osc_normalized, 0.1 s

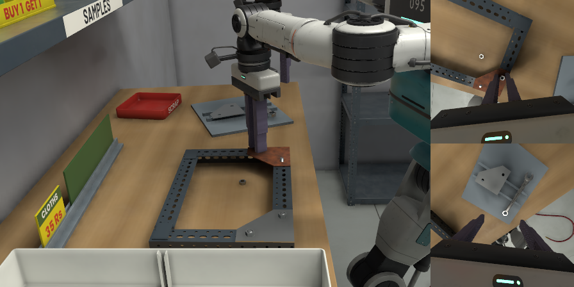R 347 -304 109, 0 0 -100, -89 -46 0, 102. L 443 -76 52, 0 0 -100, 20 -98 0, 19. Base. Camera 677 832 478, -14 -90 -41, -98 19 -7

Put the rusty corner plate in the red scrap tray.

[0.000, 0.000, 0.000, 0.000, 0.000, 0.000, -0.59, 0.000, 0.000, 0.000, 0.002, 0.005, -0.348, 0.70, 0.000, 0.000, 0.000]
